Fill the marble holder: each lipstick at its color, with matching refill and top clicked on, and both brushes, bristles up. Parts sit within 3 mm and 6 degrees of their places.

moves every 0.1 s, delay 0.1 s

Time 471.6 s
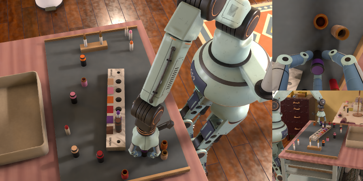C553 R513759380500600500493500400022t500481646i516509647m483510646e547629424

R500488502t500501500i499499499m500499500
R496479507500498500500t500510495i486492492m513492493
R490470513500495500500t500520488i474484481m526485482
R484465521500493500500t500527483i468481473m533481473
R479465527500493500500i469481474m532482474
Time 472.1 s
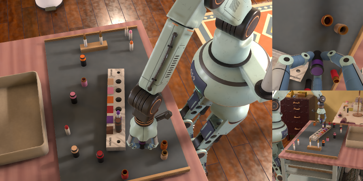C553 R509746386500600499498499400017t500484645i513508645m485509646e550621432

R476468532500493500500t500525485i470482475m532481475
R474471534501493500500i470482476
R473476535501494500500
R472482536500494500500
R474495533500496500500
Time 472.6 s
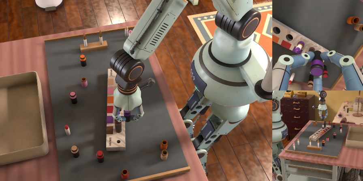C553 R495731405500600499511499401017t500484645i513508645m485509645e550614446

R479507527
R487513516501500500500
R496513506
R500507501
R500502500
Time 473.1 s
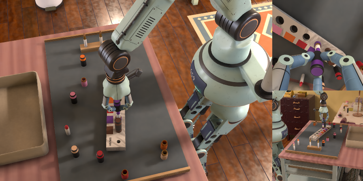C553 R489736413500600500512500401017t500484645i513508645m485509645e545616448

hold
hold
R501505499
R502510499
R501514499
R500516500
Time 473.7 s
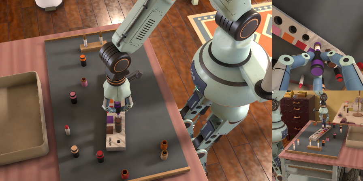C553 R489739412500600500512500401017t500484645i513508645m485509645e544618447

R500518500
R500517500
R500513500
R500510500
R500505500
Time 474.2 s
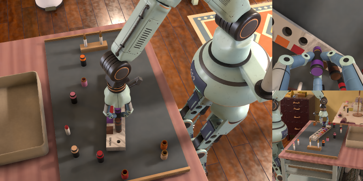C553 R489747412500600500512500401017t500484645i513508645m485509645e540622444

hold
hold
R500508500
R500515500
R500513500
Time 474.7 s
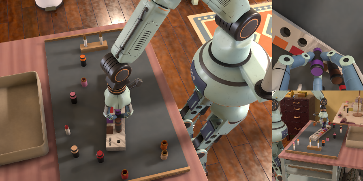C553 R489749412500600500512500401016t500484645i513508645m485509645e539623444

R500510500
R500505500
R500500500
R500498500
R500496500
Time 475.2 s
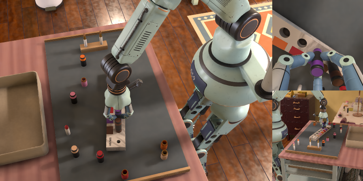C553 R489749412500600500512500401016t500484645i513508645m485509645e540622444

hold
hold
hold
R499502500t500519489i476486482m525485483
R500503500500499500500t500507497i491495496m509495496
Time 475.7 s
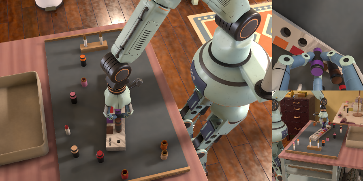C553 R489749412500600500512500401017t500484645i513508645m485509645e540622444

R500502500t500499500i501500500m499500500
R500501500t500497500i503501500m498502500
Rt500496500i504502500m496502500
R500500500
R500494500t500498500m498501500
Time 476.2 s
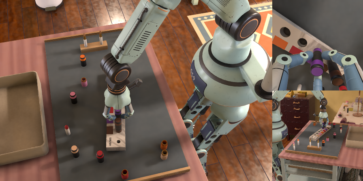C553 R489749412500600500513500401026t500479646i517510646m481511646e539622444

R500486500500501500500i503502500
R500474500t500498500i503502500m499500500
R501465497t500497501m499501501
R503468482i502501501m498501501
R505477464
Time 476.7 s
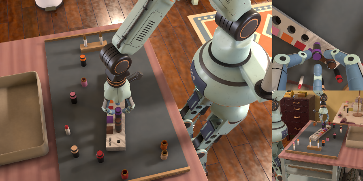C553 R489735409500600500512500401031t500476646i520512646m479512646e546617446

R506492452m499500500
R506505448500499500500t500499500i501500500
R506513448
R507516449
R507519449
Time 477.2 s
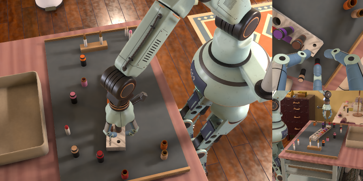C553 R492736385500600501513501401034t500475646i521512647m479512647e545623435

R506521451
R505523457
R505523464
R503519477
R501513488
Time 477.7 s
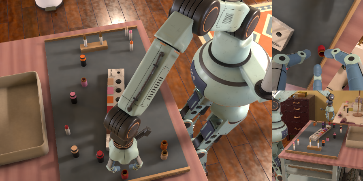C553 R495749361500600501513501401034t500475646i522512646m479512647e542640418

R501507496
hold
hold
hold
R500502500i499500500m501500500
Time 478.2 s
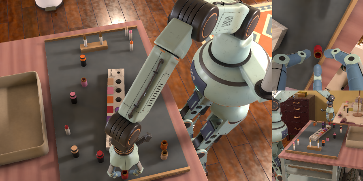C553 R496751360500600500513500401034t500475646i522512646m479512647e542641417

R500504499t500505499i493496498m507496498
R500505499t500501500i499500500m501500500
R500505500t500507498i492495497m508495497
R500508500t500499501i502501501m498501501
R500509500
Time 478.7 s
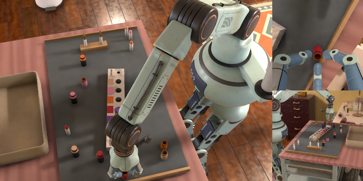C553 R496753360500600500513500401023t500479645i517510645m484510645e542642416

R500506500t500497501
hold
hold
hold
R500500500500499500500t500505500i496498500m504498500
hold
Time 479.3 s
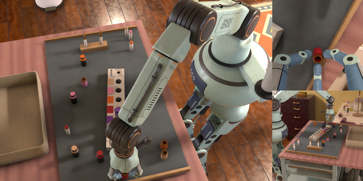C553 R496755360500600500513500401029t500478646i519511647m481511647e541643416

Rt500505500i496497500m504497500
Rt500505500i496497500m504497500
Rt500505500i496497500m504497500
R500499500t500505500i495498500m505498500
R500494500t500501499i497499499m503499499
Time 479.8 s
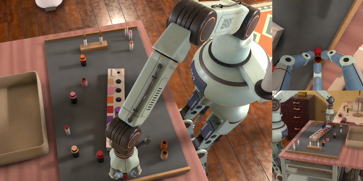C553 R496755360500600500514500401016t500485647i515508647m486508647e541643416

R500487502t500505497i492496495m508496495
R499475507t500509495i487492492m513492492
R498465514t500511495i486492492m514492492
R497461525m513493493
R496462535
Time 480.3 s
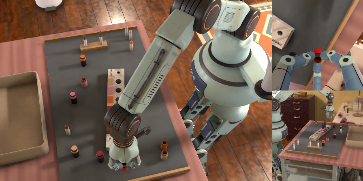C553 R495740366499600500514500401014t500485646i513508646m487507646e544633423

R495466541
R495470545
R494475548
R494480550
R493485552
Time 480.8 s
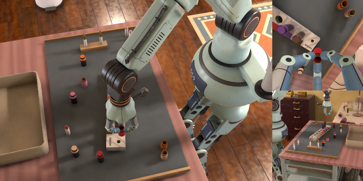C553 R492725391499600499514499401014t500486646i513508646m487507646e549617440

R493491552
R493499553
R494508552
R495523544
R495535534i487491493
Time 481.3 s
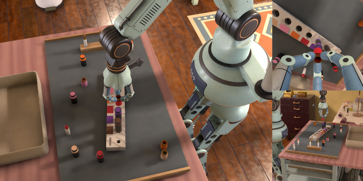C553 R489727419500600499514499401014t500486646i513508646m487507646e550612453

R497541520
R499540508
R500531501
R500519500
R500508500
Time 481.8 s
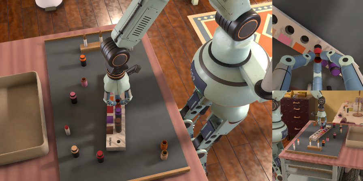C553 R488745424500600500514500401014t500486646i514507646m487507646e541618451

R500502500
hold
hold
R501502500
R501504500
R501505500i486493492
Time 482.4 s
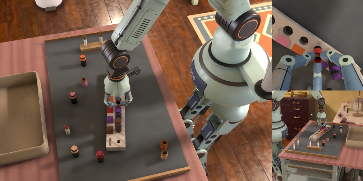C553 R488747424500600500514500401014t500486646i514507646m487507646e541619450

R500505500
R500506500
R500508500
R500508500
R500507500
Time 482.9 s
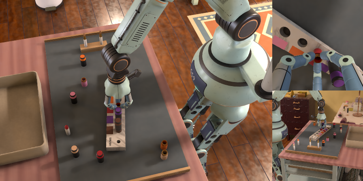C553 R488751424500600500514500401014t500486646i513507646m487507646e539621449

R500505500
R500504500
hold
hold
R500500500500499500500t500507497i490495495m510495495
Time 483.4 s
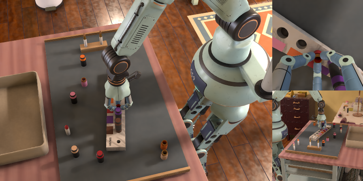C553 R488752424500600500514500401014t500486646i513507646m487507646e538622449

Rt500503499i497498499m503498499
R499500500500499500500t500499500i501500500m499501500
R500499500t500497500i503501500m497502500
R500495500500501500500t500495500i504502500m496502500
R499488500500500500500t500493500i505504500m494503500
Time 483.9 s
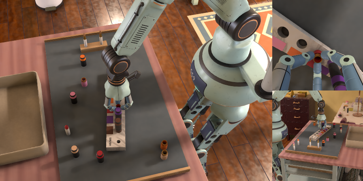C553 R488751424500600500515500401020t500482647i516508647m484509646e538621449

R497477499500496500500t500495500i504503500m496503500
R493469496500492500500
R482466490500489500500
R471467485500488499500
R463478481500489499500
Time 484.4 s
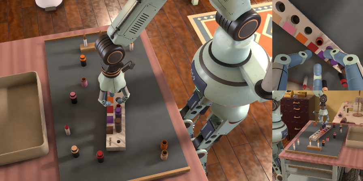C553 R483737421500600500527500404030t500477647i520511647m480511647e542618451

R457489478500489500500
R454499477500489500500
R454505477500489501500
R455512477499489501500
R457516478499490501500
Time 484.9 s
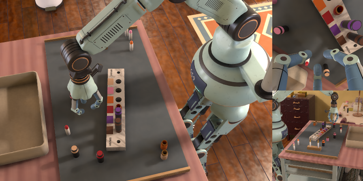C553 R459734409501600501547500412030t500477647i520511647m480512647e530630445

R463519482500494501500
R471520485
R482517490
R491512495499500501500
R496506498
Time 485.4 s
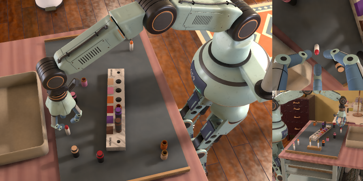C553 R443744401500600500553500415030t500477647i520511647m480512647e517654438

R499502500
hold
hold
R500502500i499500500m501500500
R499506499t500504499i495497498m505497498
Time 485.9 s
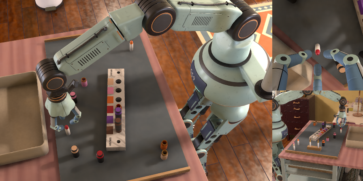C553 R443745401500600500553500415030t500477647i520511647m480512647e517655438

R499511499t500501500i499500500m501500500
R499516499t500504499i495497498m505497498
R500520500t500499501i501501501m499501501
R500521500t500503499i496497499m504497499
R500513500t500499500i502501501m498501501
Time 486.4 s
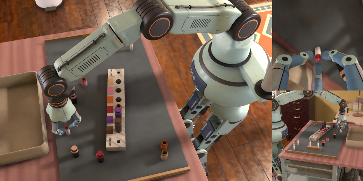C553 R443754401500600500553500415023t500480646i517510646m484510646e516659437

R500505500
Rt500498501
hold
Rt500504500i496498500m503498500
Rt500505500i496498500
R501500500500501500500t500505500i496498500m504498500
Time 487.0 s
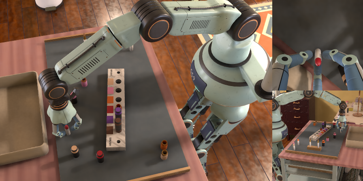C553 R443755401500600500553500415022t500481646i516509646m483510646e515660437

Rt500504500i496498500m504498500
R500500500t500505500i496498500m504498500
Rt500505500i496498500m504498500
R500499500t500501500i499500500m500499500
R500494501t500509495i487492492m513492492
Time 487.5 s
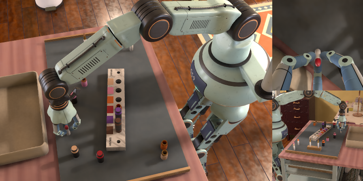C553 R443755401500600500553500415012t500487647i512508647m487508647e516660437

R502488501t500519488i475485481m525485482
R510478505500505500500t500527482i468481472m533481472
R520470510500511500500t500525483m532482473
R531470516500513500500i469482474
R540476521500514499500
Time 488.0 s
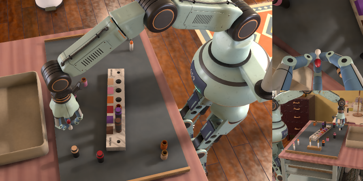C553 R449744404499600500543500410008t500489645i510506645m489507646e522643441

R546482524501514499500
R548487525501514499500
R548492524500514499500
R547497524500513499500
R543502522501508499500
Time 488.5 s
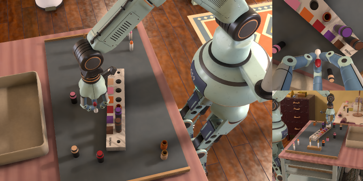C553 R474737417499600499519499402008t500489645i510506645m489507646e539621449

R537505519
R525508513
R512509507
R505506503
R501502500
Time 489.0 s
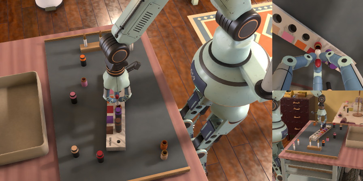C553 R488740424500600500514500401008t500489645i510506645m489507646e544616452

hold
hold
R500503500
R500505501
R500506501
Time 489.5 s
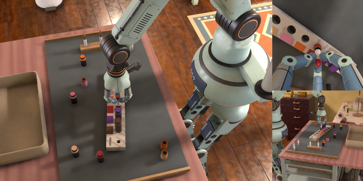C553 R488741424500600500514500401008t500489645i510506645m489507646e543617452

R500506500
R500507500
R500508500
R500509500
R500512500
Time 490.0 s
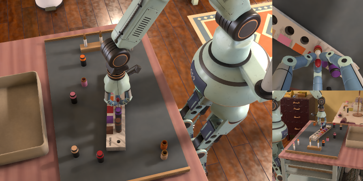C553 R488745424500600500514500401008t500489645i510506645m489507646e542618451

R500517500
R500521500
R501517500
R501514500m530482475
R500507500
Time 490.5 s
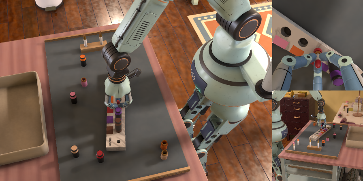C553 R489749424499600500514500401008t500489644i510506645m489506645e539620450

R500499500
R500496500
R500495500
hold
hold
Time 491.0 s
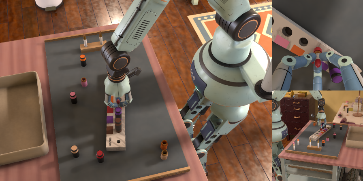C553 R489747424500600500514500401008t500489645i510506645m489506645e540619450

hold
R500501500t500519489i476486482m524486482
R500503500500499500500t500507497i491495495m509495495
Rt500499500i501500500m499500500
Rt500497500i502502500m498502500
Rt500495500i504502500m496502500
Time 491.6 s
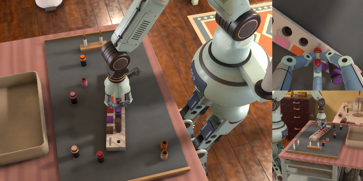C553 R488748424500600500515500401012t500487646i512507646m487507646e540620450

R500499500t500489500i510506500m491505500
R500494500m491505501
R500488500500501500500t500493501i507504501m494504501
R500476500
R499467496500500500500
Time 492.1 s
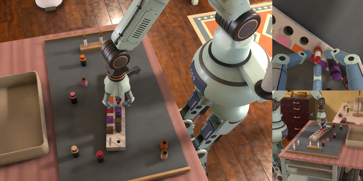C553 R488744424500600500514500401034t500475646i521512646m478512646e543617452

R495470480500499500500
R490478463
R487490453500499500500
R486499451
R486505450500499500500
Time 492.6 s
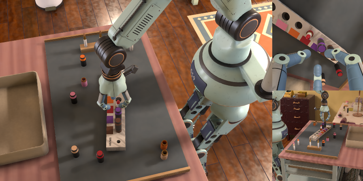C553 R484732408500600500516500401034t500475647i522513646m478513646e543620444

R486509452
R486514452499499500500
R487518454
R489521461499499500500
R491523469
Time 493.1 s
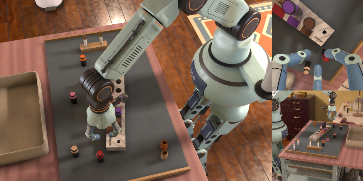C553 R476739382500600501517501401034t500475647i522513646m478513646e535637429

R495520482
R498514492
R500506498
R500502500
R500501500
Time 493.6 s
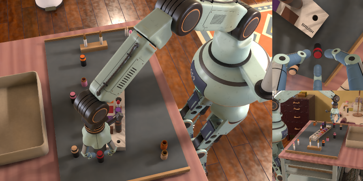C553 R475747375500600500517500402034t500475647i522513646m478513646e533643425

hold
hold
R499502500
R499506500
R499513500
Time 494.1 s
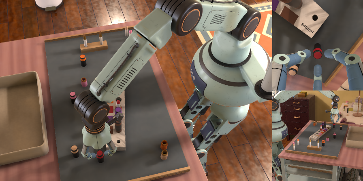C553 R474747375500600500517500402034t500475647i522513646m478513646e532644425

R500519500
R500523499
R500524500
R500516500
hold
